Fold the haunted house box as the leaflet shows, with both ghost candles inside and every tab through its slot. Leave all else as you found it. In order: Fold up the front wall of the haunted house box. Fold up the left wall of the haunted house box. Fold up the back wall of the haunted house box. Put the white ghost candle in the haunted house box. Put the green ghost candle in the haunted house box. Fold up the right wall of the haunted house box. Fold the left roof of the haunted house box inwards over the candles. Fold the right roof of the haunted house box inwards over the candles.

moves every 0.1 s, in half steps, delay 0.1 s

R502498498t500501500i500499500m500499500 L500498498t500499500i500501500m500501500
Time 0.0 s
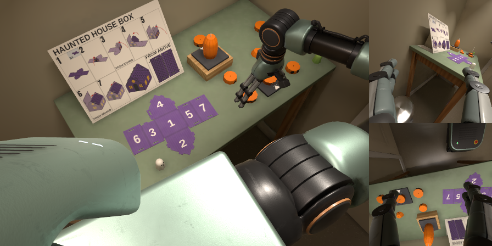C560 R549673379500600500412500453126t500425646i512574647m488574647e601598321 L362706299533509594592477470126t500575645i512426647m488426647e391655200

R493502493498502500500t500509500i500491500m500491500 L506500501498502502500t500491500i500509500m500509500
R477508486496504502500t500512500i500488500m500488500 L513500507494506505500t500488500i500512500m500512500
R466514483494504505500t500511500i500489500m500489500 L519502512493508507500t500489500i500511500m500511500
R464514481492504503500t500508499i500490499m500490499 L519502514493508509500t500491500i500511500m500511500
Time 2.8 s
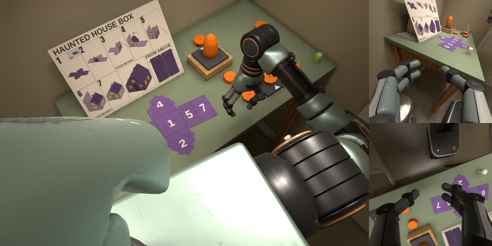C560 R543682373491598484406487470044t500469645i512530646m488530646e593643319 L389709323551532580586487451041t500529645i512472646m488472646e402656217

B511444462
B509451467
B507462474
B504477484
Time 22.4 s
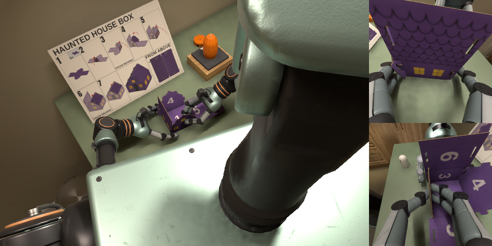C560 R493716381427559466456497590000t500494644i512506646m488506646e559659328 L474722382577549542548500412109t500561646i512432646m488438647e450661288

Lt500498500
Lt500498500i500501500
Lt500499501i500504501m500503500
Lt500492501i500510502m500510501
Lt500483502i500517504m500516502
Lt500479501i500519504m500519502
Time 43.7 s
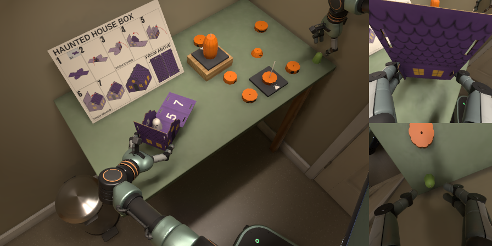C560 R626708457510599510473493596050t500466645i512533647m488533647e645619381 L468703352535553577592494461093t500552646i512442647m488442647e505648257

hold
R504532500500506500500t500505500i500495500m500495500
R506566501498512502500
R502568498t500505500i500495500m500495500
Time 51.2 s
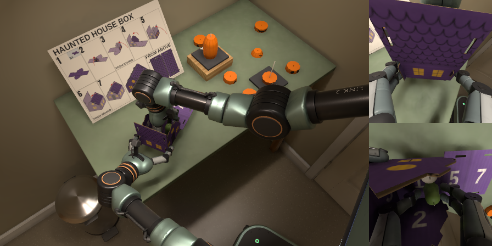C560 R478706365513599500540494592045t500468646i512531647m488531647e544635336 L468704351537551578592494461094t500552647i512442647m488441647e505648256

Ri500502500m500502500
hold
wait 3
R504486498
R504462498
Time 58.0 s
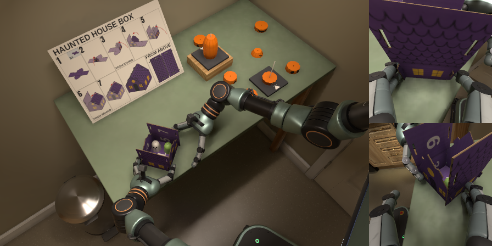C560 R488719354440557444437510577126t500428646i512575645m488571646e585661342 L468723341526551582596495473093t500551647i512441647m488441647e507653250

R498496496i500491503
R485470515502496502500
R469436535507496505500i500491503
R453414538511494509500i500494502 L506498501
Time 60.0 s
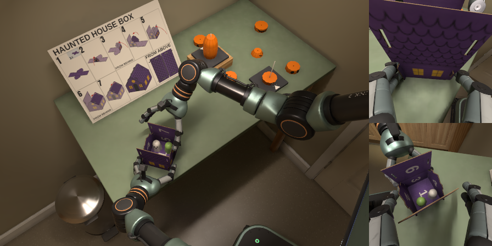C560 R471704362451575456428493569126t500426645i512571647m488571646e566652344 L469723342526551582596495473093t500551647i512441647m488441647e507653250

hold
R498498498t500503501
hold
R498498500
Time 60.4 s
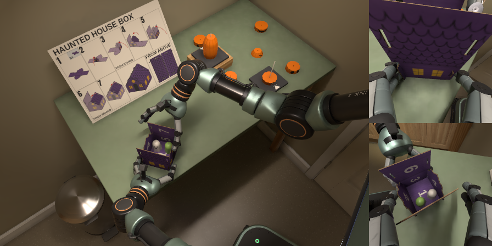C560 R470704362451576456427493568126t500426645i512571647m488571646e566652344 L469723342526551582596495473093t500551647i512441647m488441647e507653250

Rt500503501
Rt500504501
R502498498
R506496497
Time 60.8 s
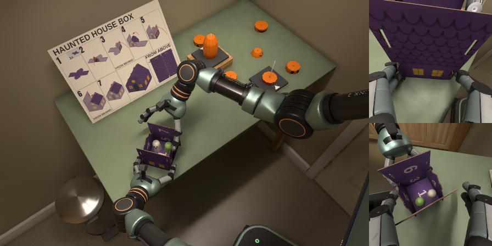C560 R470704362451575456427493568126t500427645i512571647m488571646e565651344 L469723342526551582596495473093t500551647i512441647m488441647e507653250

R512490497
R512472505
R513456513498502500500t500501500
R523468514487506507500t500499500
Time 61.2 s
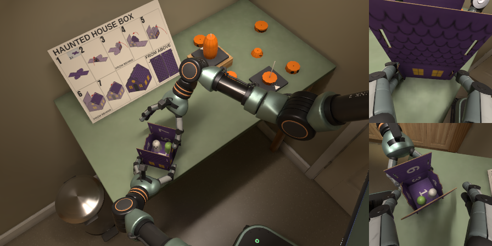C560 R472699363451575456428493569124t500430646i512571647m488571646e568653345 L469723342526551582596495473093t500551647i512441647m488441647e507653250

R535494509475510514500t500498500
R536518493469512517500
R526526482471512517500
R515520483481508510500
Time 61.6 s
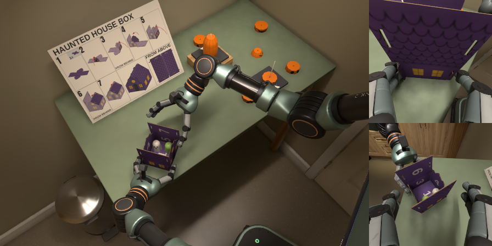C560 R478700362440560448434499575126t500428646i512571647m488571646e578657346 L469723342526551582596495473093t500551647i512441647m488441647e507653250

hold
hold
hold
hold
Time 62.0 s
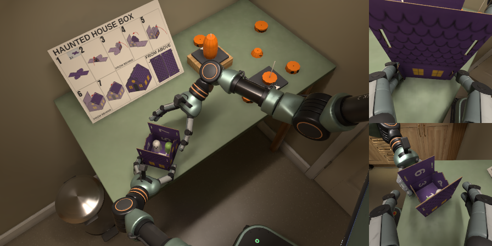C560 R478701362438558447435501576126t500428646i512571647m488571646e579658346 L469723342526551582596495473093t500551647i512441647m488441647e507653250

hold
hold
R502498500
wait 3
R481476514511494493500
R458458526525490486500
R436468522531488483500
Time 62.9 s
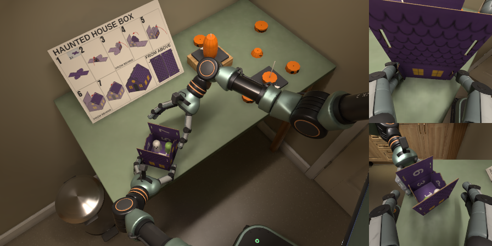C560 R474697365443565450432497574126t500428646i512571647m488571646e572654348 L469723342526551582596495473093t500551647i512441647m488441647e507652250

R434502506529488483500
R455526490521492490500
R484542481
R503534484
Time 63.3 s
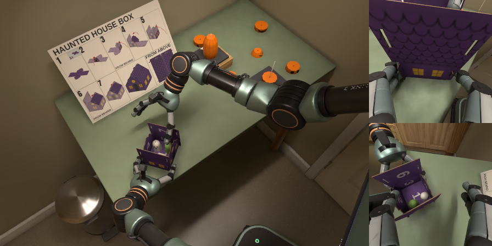C560 R465701365451576456428493569126t500428646i512571647m488571646e561647348 L469723342526551582596495472093t500552647i512441647m488441647e507653250

R507510493
hold
hold
hold
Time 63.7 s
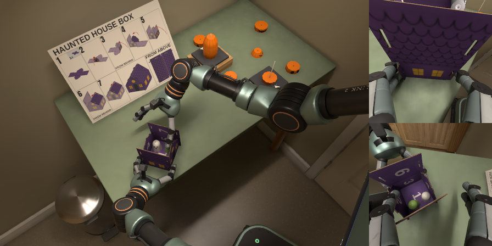C560 R465704364451576457428493569126t500428646i512571647m488571646e561647346 L469723342526551582596495473093t500551647i512441647m488441647e507653250

R506498497
R510498495
hold
Rt500499499
hold
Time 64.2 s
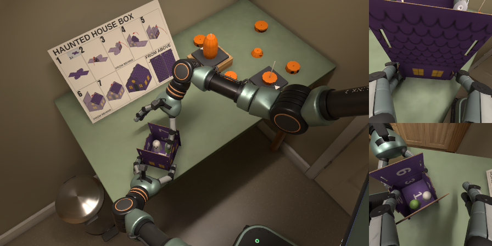C560 R466704363451576457428493569125t500429646i512571647m488571646e562648346 L469723342526551582596495472093t500551647i512441647m488441647e507653250

hold
R498496500
R496496500t500498499
Rt500499500
R500496498
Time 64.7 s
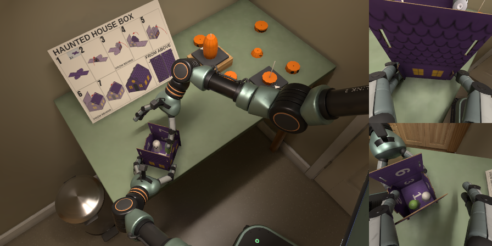C560 R466704364451576457428493569126t500428645i512571647m488571646e561648346 L469723342526551582596495472093t500551647i512441647m488441647e507653250

hold
hold
R498474502
R496448502
R493436491
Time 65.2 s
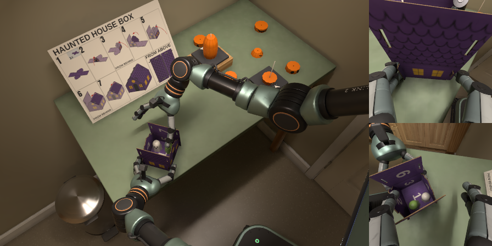C560 R465700364451576457428492569126t500427645i512571647m488571646e561648346 L469723342526551582596495473093t500551647i512441647m488441647e507653250

R491442471
R479466450
R466492437
R467526445
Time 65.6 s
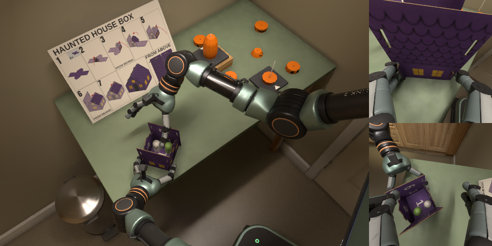C560 R460691355451576457428493569126t500427645i512571647m488571646e558648341 L469723342526551582596495473093t500551647i512441647m488441647e507653250

R475542464
R488538501
R499522532
R504514548
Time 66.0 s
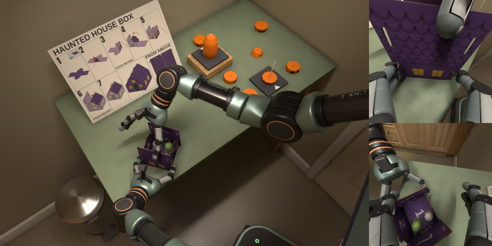C560 R457699354451576457428493569126t500427645i512571647m488571646e555645341 L469723342526551582596495472093t500551647i512441647m488441647e507653251

R504512546t500501500
R503510536
R506510526
R507510513
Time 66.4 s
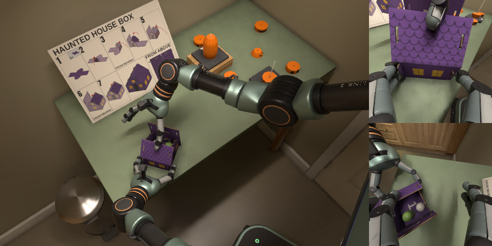C560 R457701362451576457428493569126t500427645i512571647m488571646e553641347 L469723342526551582596495473093t500551647i512441647m488441647e507653250

R507510509
R505508506
Rt500502501
hold
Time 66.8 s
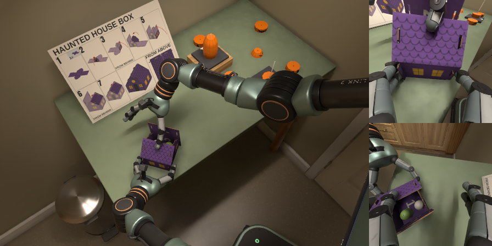C560 R457703363451575456428493569126t500426645i512571647m488571646e552639349 L469723342526551582596495473093t500551647i512441647m488441647e507652251

hold
R519468512t500504502
R532432523502496502500
R540436525502490500500t500503501
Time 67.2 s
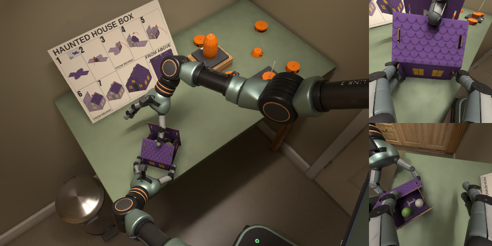C560 R460696366451576457428493569125t500429646i512571647m488571646e556642349 L469723342526551582596495472093t500552647i512441647m488441647e507653250

R542474516500480496500t500499500
R541502514499474492500
R539508515499472492500t500498499
R542508516499472492500
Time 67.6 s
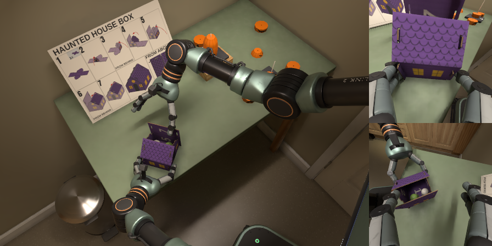C560 R469695370462577449418496557126t500428646i512571647m488571646e557640354 L469723342526551582596495472093t500552647i512441647m488441647e507653250

R543508514499474492500
R551514504499482494500
R561522489500492496500
R572528477
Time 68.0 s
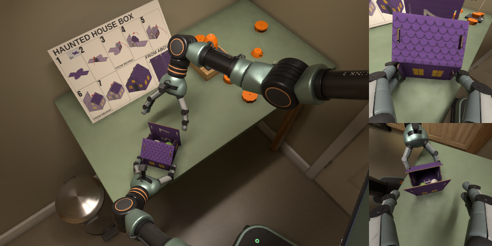C560 R479698371472578445411500545126t500428645i512571647m488571646e559641356 L469723342526551582596495472093t500552647i512441647m488441647e508653250

R576528473
R559520461500500500500
R535510443
R510502437
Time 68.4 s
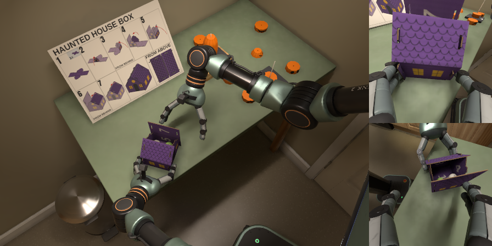C560 R491703363472579445411500545126t500428645i512571647m488571646e572654348 L469723342526551582596495473093t500551647i512441647m488441647e507653250

R497504446
R492508461
R491512469i500498501
R494514476
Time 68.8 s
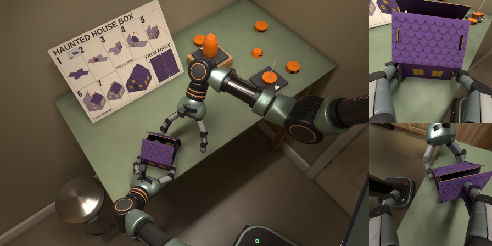C560 R490704354472579445411500545126t500428645i512573646m488571646e573656342 L469723342526551582596495472093t500551647i512441647m488441647e507653250

R497512484i500497501
R501508492
R501506494
hold
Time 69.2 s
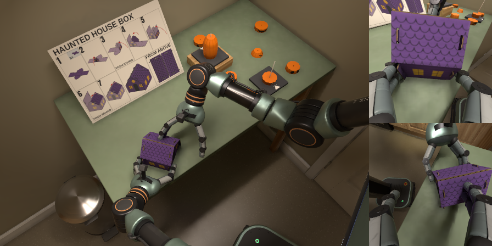C560 R489706352472579445411500546126t500428645i512573646m488572646e572657341 L469723342526551582596495473093t500551647i512441647m488441647e507653250

Ri500496501
Lt500484500m500521501
R502496498i500495502 Lt500492500i500504500m500510501
R502486504m500499500 L502496500t500501500i500499500m500499500
R503480510500500500500i500494502 L502494500t500502500i500498500m500498500
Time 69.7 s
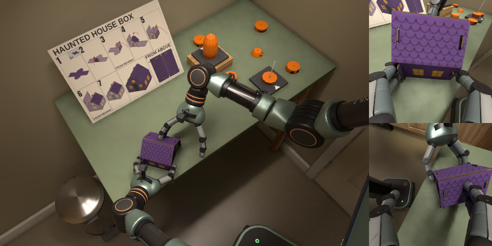C560 R489706352472579445411500546126t500428645i512572646m488572646e573657341 L469723342526551582596495473094t500552647i512441647m488441647e507653250

R505478512i500496501 Lt500502500i500497500m500497500
R507480511i500501500 Lt500503500i500496500m500497500
R505480510i500503499 Lt500513500i500491500m500492500
R505480510 Lt500517500i500489500m500490500
